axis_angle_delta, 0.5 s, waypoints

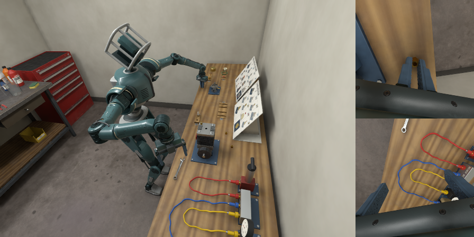R 452 -483 309, 12 -1 -99, 82 57 9, 110. L 375 667 23, 0 1 -100, -92 38 1, 12. Base. Camera 685 -986 992, -27 73 -63, 96 28 -9

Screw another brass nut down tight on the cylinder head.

left position: 1.2 -11.0 9.9; rotation: -0.21 -0.05 0.98 1.4; gripper: 0.0
base: 0.0 0.0 0.0
